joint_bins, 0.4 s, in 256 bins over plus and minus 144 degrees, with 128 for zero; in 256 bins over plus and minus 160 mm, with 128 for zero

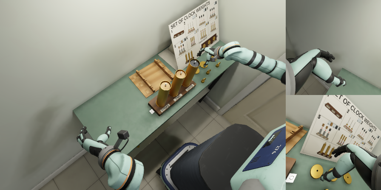R joints 19 50 -18 105 50 -81 84, 508 -341 108, 9 16 -98, 91 -41 2, 67, tips 12 0 105, 20 79 106, 6 78 106. L joints 9 59 9 135 59 -93 134, 469 350 322, 63 -44 -64, -58 -82 0, 66, tips 13 0 105, 20 -79 106, 5 -79 105. Torso joints 282. Base. Camera 265 337 866, 34 -31 -89, -65 -76 2

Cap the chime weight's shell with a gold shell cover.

130 126 123 123 124 131 123 211 128 128 128 128 128 128 128 128 128 128 128 128 128 128 128 128 209 128 128 128 128 128 128 128 128 128 128 128 128 128
